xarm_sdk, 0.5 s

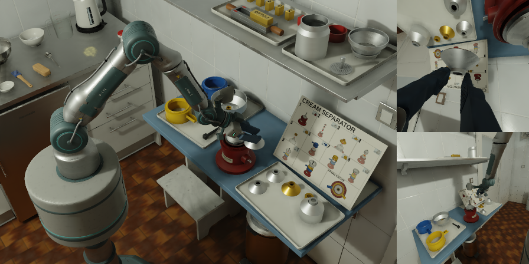R 692 -169 263, 77 -21 -60, 34 94 10, 28. Base. Camera -69 -1250 1449, 32 67 -67, 89 -46 -4
arm.set_servo_cartesian([691.7, -169.2, 263.4, 170.1, 52.6, 152.3])
arm.set_gripper_position(263)
base.move(0.0, 0.0, 0.0)

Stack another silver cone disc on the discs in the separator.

arm.set_servo_cartesian([689.0, -53.8, 292.0, 169.9, 52.8, 162.0])
arm.set_gripper_position(207)
base.move(0.1, -0.1, 0.0)
